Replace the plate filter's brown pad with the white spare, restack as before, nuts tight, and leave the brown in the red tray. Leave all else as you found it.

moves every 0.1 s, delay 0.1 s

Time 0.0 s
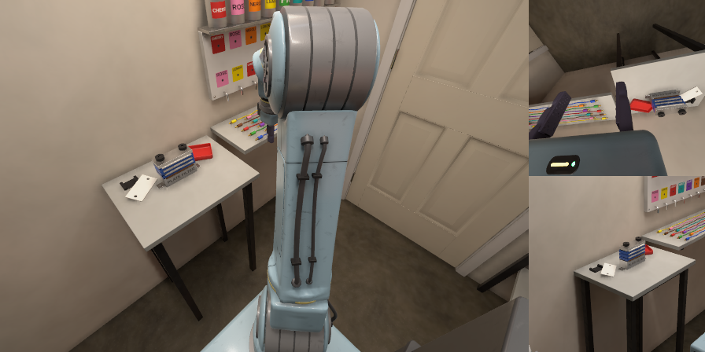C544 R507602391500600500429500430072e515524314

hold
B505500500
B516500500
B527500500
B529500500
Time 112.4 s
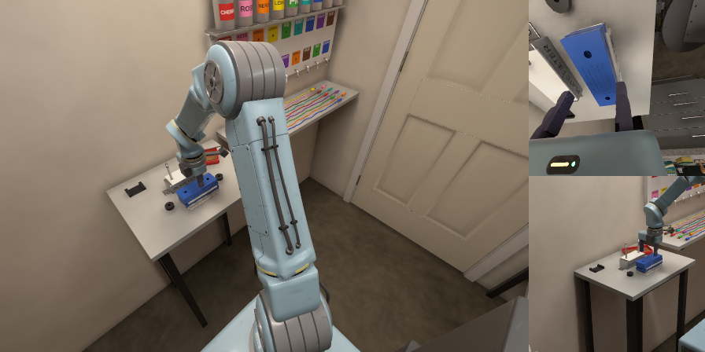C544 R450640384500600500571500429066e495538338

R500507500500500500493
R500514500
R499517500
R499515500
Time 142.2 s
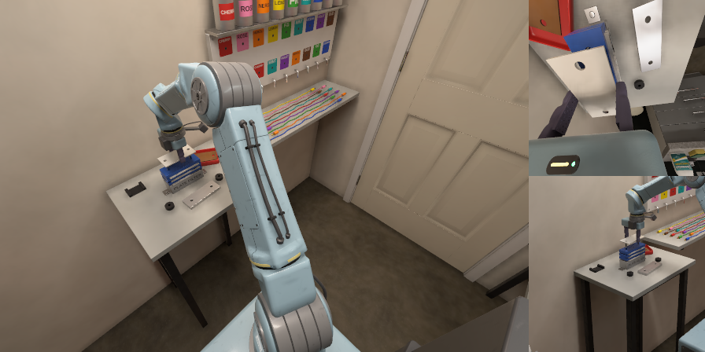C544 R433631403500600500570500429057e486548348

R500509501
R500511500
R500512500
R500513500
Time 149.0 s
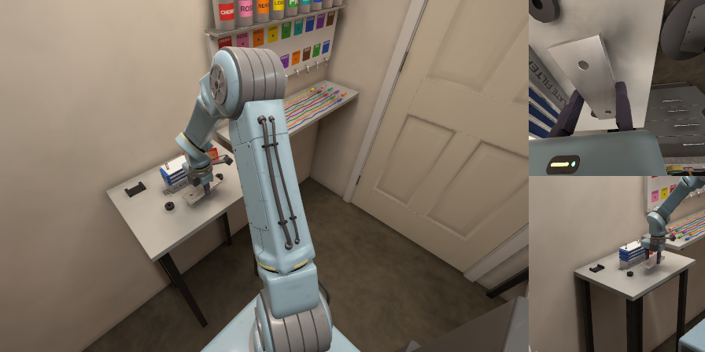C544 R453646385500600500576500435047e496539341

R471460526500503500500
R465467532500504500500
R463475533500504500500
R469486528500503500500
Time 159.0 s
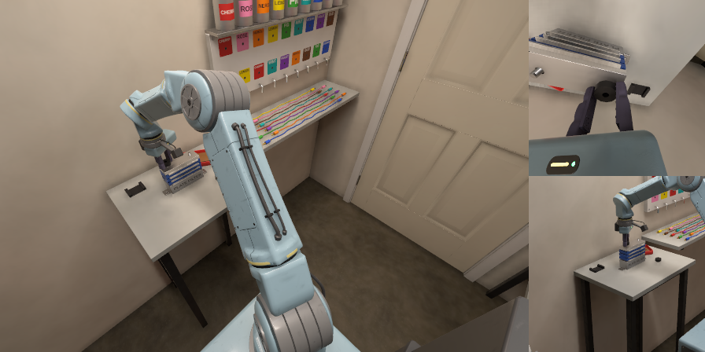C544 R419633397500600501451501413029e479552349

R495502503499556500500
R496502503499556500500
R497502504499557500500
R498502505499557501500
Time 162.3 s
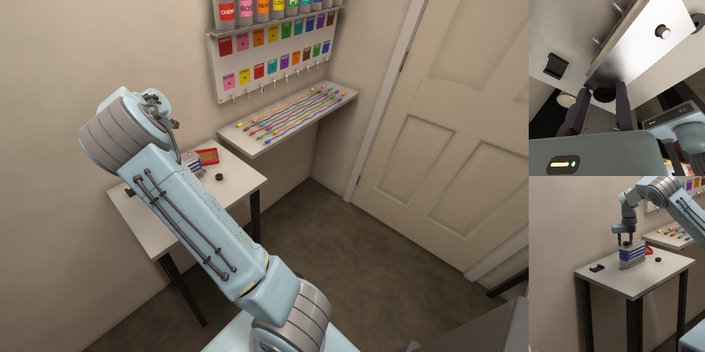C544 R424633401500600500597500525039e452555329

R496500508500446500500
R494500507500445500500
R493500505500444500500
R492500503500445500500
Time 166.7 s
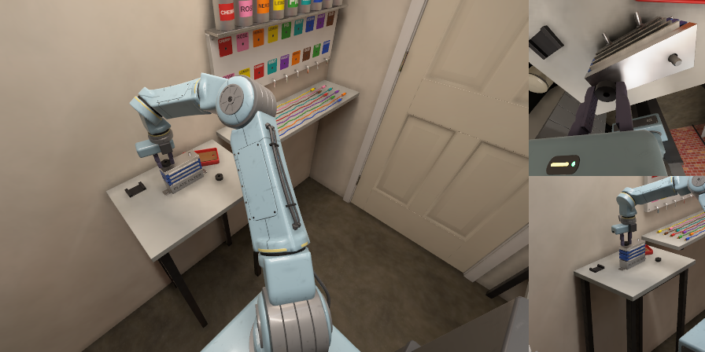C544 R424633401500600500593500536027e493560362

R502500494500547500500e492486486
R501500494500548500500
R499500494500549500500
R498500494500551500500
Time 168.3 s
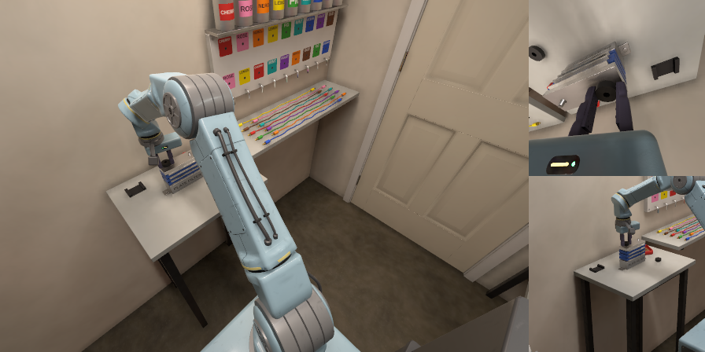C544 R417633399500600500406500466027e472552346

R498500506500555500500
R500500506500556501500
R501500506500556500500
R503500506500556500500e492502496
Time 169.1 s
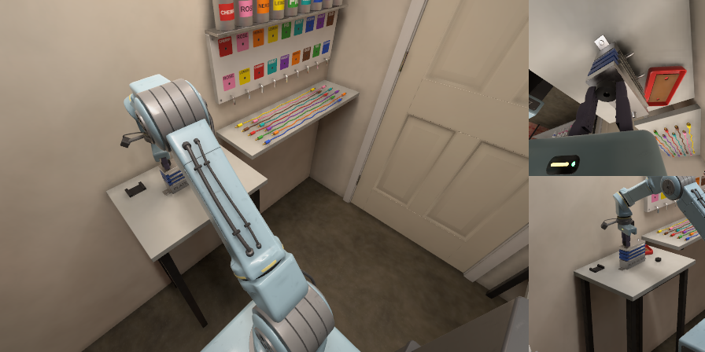C544 R419633403500600500478500598027e463554340

R506500500500556500500
R506500498500555500500
R506500497500555500500
R505500496500555500500
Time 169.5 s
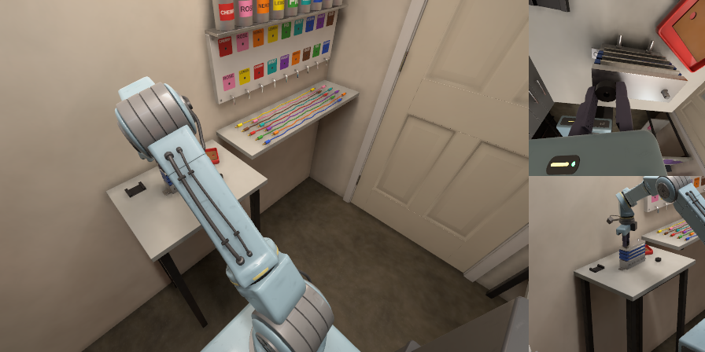C544 R422633402500600500559500580027e458554335

R504500495500552500500e491500489
R503500495500542500500
R502500496500532500500
R501500496500526500500
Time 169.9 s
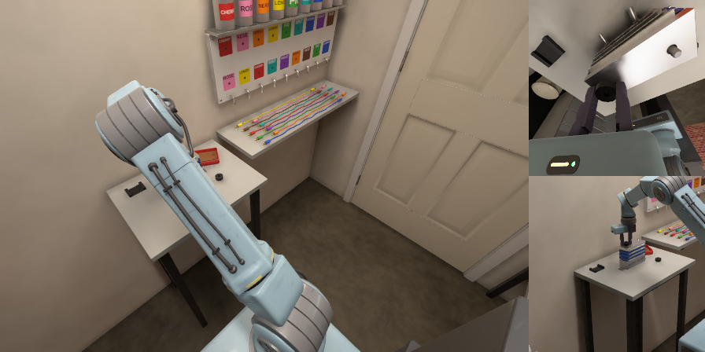C544 R423633401500600500596500528027e454554330

R501500497500525500500e488504491
R501500497500517500500
hold
Re498502498
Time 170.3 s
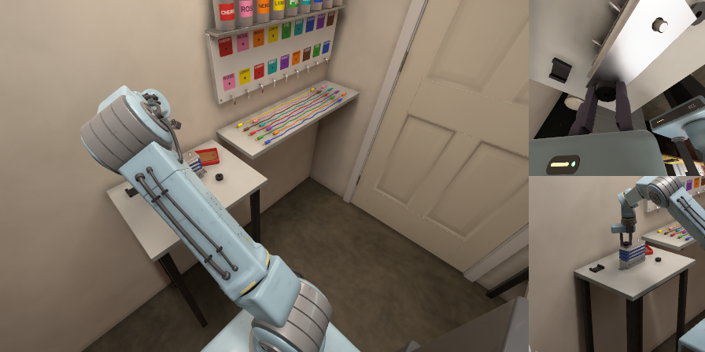C544 R424633400500600500600500503027e451555327

hold
hold
R501500499500500500511
hold
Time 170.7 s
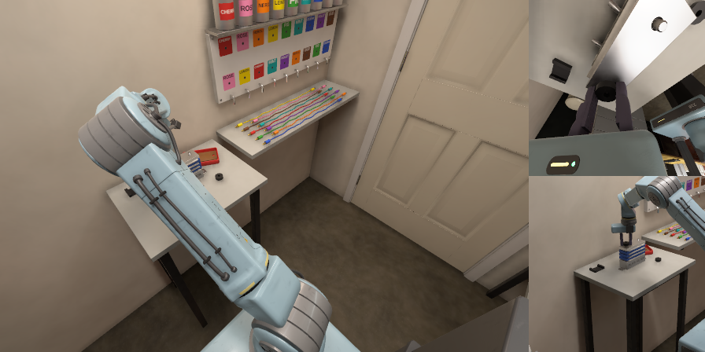C544 R424633400500600500600500503029e450555327

R500500500
hold
R500500500500498500500
R501500502500489500500e498501501
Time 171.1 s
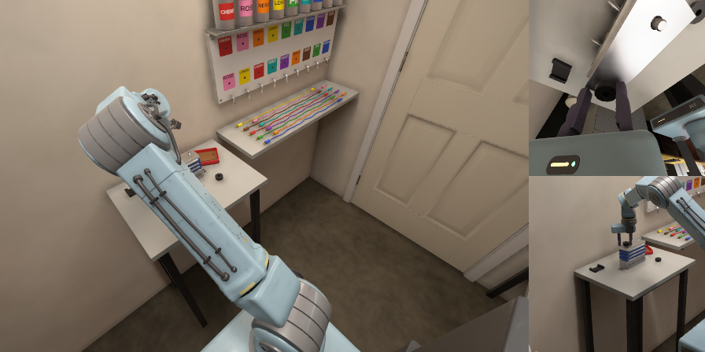C544 R424633400500600500600500504038e450555327

R503500504500477500500
R501501506500463500500
R499500507500451500500
R496500507500446500500
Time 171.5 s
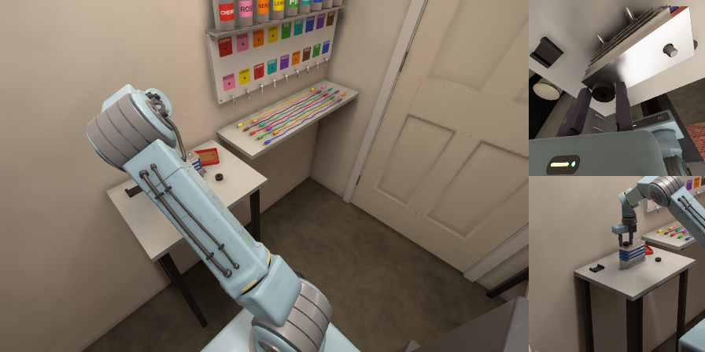C544 R424633402500600500584500554038e453555331

R494500506500444500500
R493500505500445500500
R492500503500445500500
R491500501500445500500
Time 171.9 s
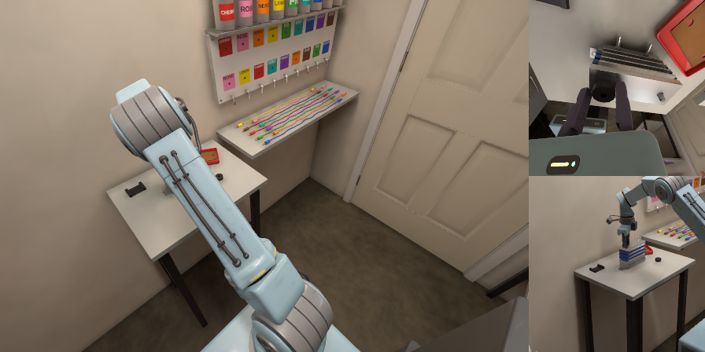C544 R421633404500600500516500599038e459555337

R491500500500444500500
R492500498500444500500
R493500496500445500500
R493500494500444500500
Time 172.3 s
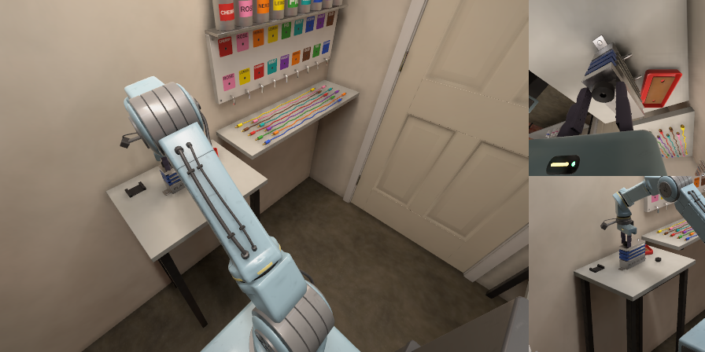C544 R417633403500600500436500577038e463555341

R494500493500445500500
R497500492500446500500
R498499492500445500500
R500499491500445500500
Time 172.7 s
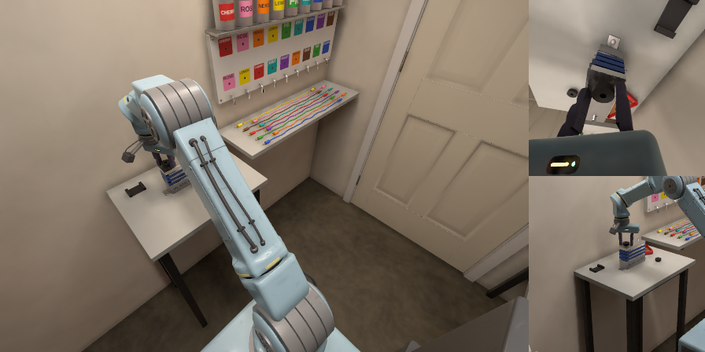C544 R416633400500600500400500503038e467553343

R502500491500445500500
R504501492500445500500
R505500494500445500500
R506500494500444500500
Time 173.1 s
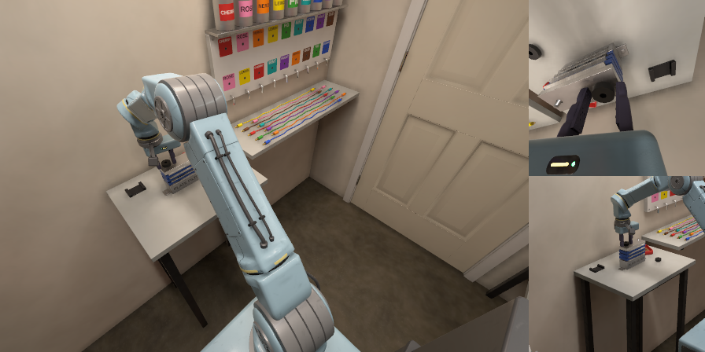C544 R417633396500600500431500427038e473551345

R507500495500445500500
R508500497500446500500
R509500499500447501500
R509500501500447501500e518501511
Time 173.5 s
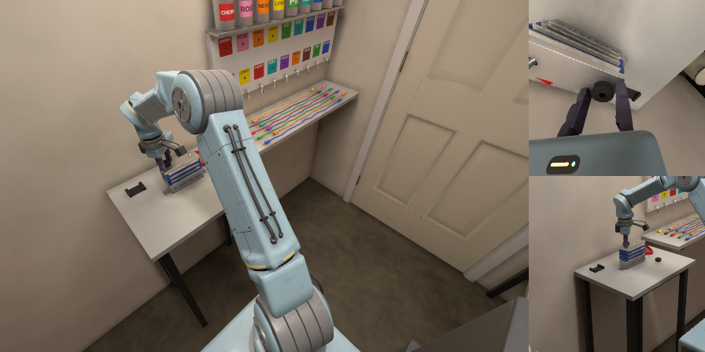C544 R421633395500600500508500400038e480550348

R508500503500447500500e517504512
R507500504500447500500
R506500505500449500500
R505500506500450500500
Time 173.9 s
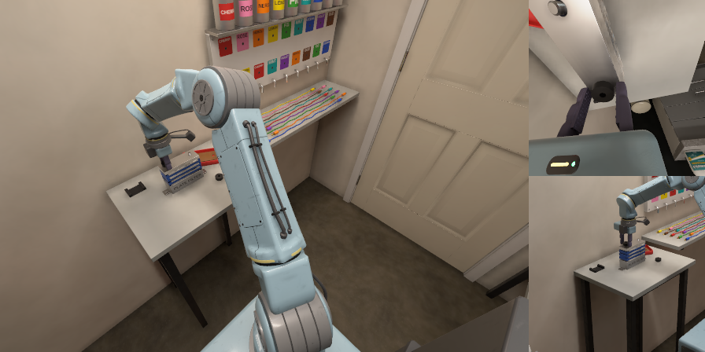C544 R424633397500600500577500436038e486552353

R503501507500450500500
R502500508500450501500
R501500508500450501500e512512515
R500500507500451500500e516519522
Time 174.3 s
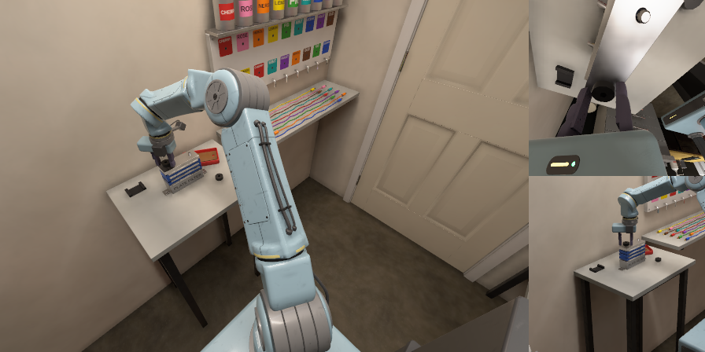C544 R425633400500600500600500508038e491556358

R497500506500459500500e511518518
R496500504500469500500e503511510
R496500501500482500500
hold
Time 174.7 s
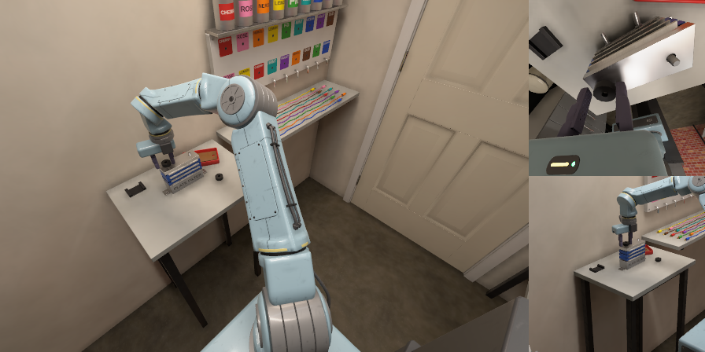C544 R424633402500600500585500553038e493561364

hold
hold
R500500500500500500462
hold
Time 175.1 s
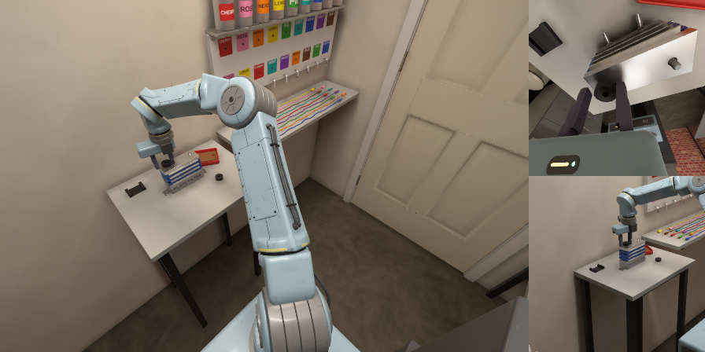C544 R424633402500600500585500553034e493561364

hold
hold
hold
hold
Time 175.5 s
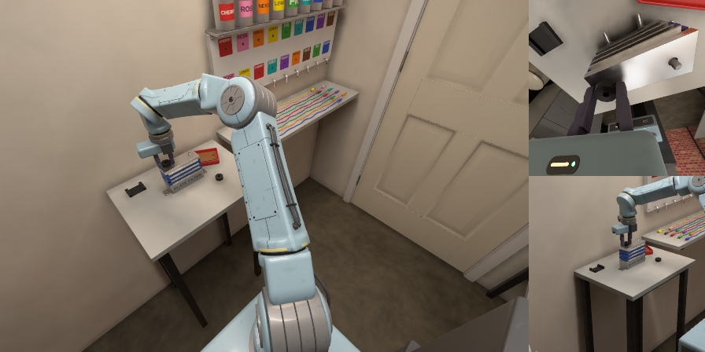C544 R424633402500600500585500553028e493561364

R501500499500511500500
R502500496500531500500e496491491
R502500494500545500500e492486486
R501500494500548500500
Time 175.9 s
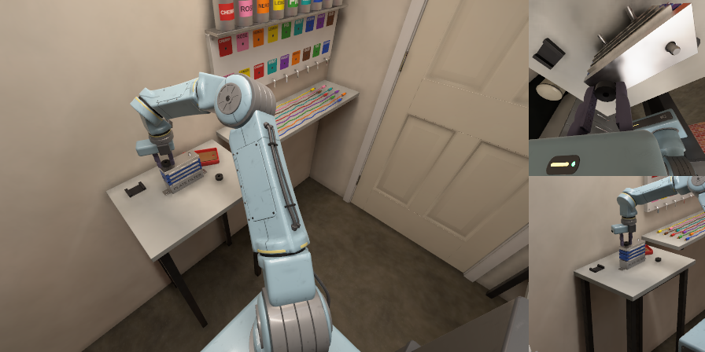C544 R424633401500600500599500516028e492558360

R500500494500548500500
R499500494500550500500
R497500494500550500500
R496500495500551500500
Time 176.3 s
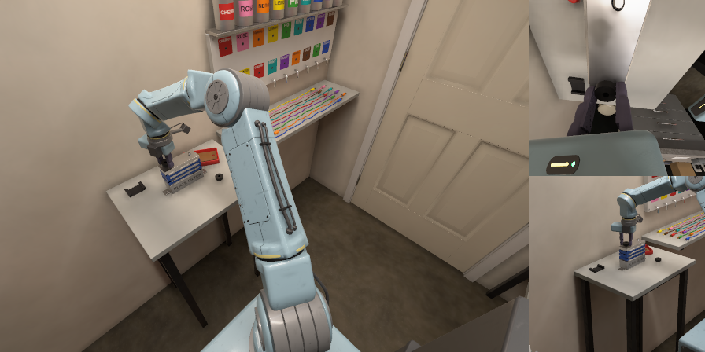C544 R423633398500600500583501444028e488554356

R496500495500550500500
R495500496500551500500
R494500497499553499500e488498493
R494500499499553499500
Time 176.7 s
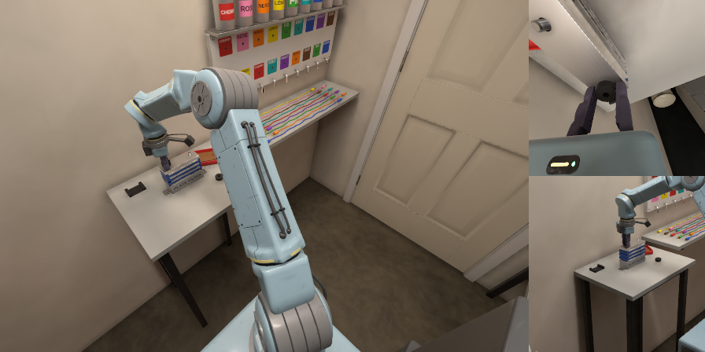C544 R421633396500600500519500402028e483552351

R494500500499552500500
R494500501499553500500
R494500502499554500500
R495500504499555500500
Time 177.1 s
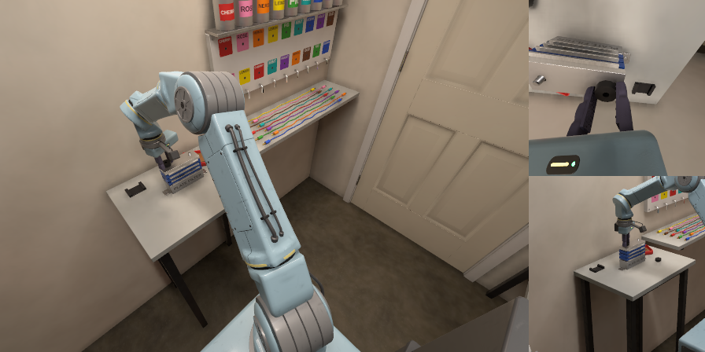C544 R418633397500600500442500419028e477552348

R496500505499556500500
R497500505500555500500
R498500506500556500500e490503496
R499500506500556500500
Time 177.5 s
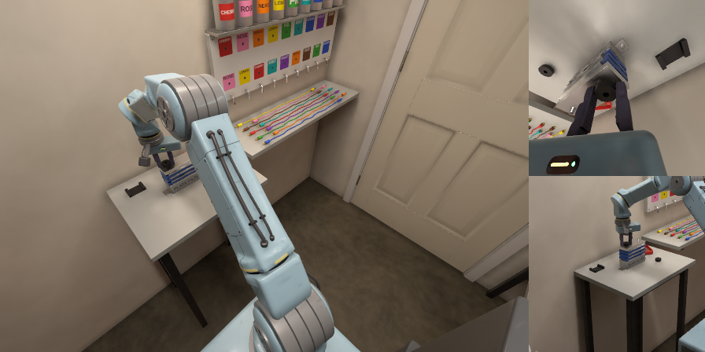C544 R417633399500600500400500490028e471553345

R501500506499556500500
R502500506499555500500
R504500505500555500500
R505500504500556500500
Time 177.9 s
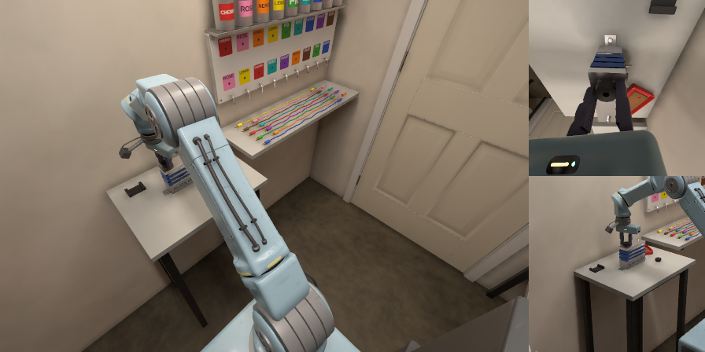C544 R418633402500600500427500568028e466554342

R506500503500557500500
R506500502500556500500
R506500500499555500500
R506500499499555500500
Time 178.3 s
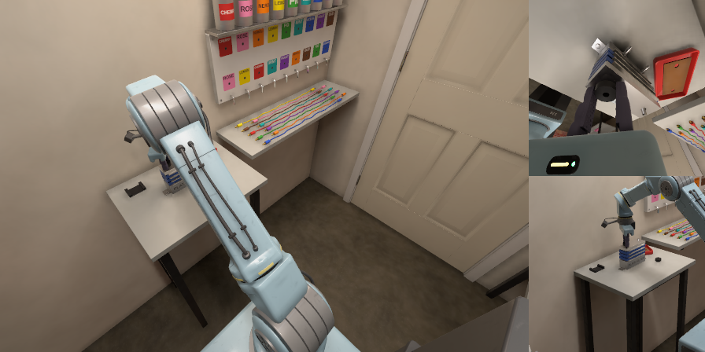C544 R420633403500600500503500600028e461554338

R506501497499556500500e492499490
R506501496499557500500
R505500495499556500500
R503500494499550500500
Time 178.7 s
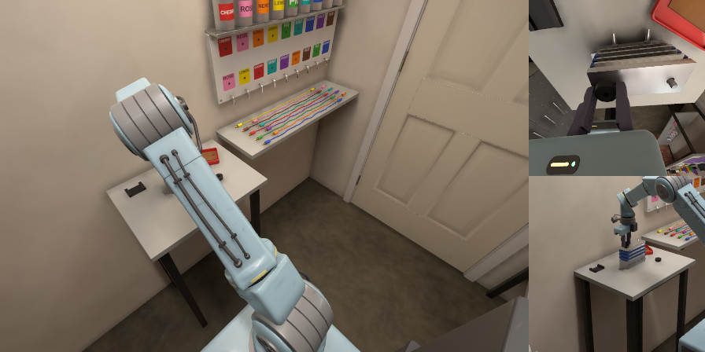C544 R423633402500600500578500563028e457554333

R502500495500539500500
R501500496500530500500
R500500496500527500500
R500500497500524500500e490504492
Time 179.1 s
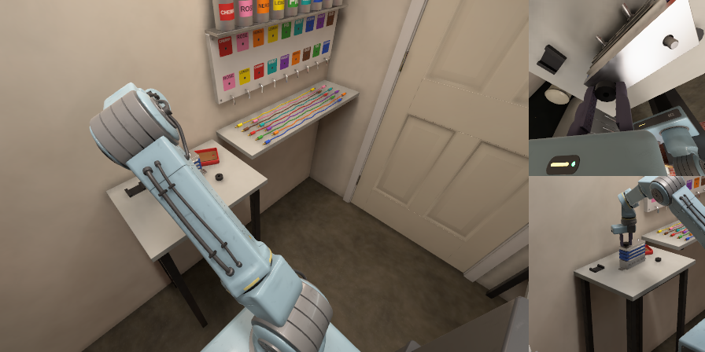C544 R424633400500600500599500516028e452555329

R500500498500514500500
hold
hold
R500500499500499500510
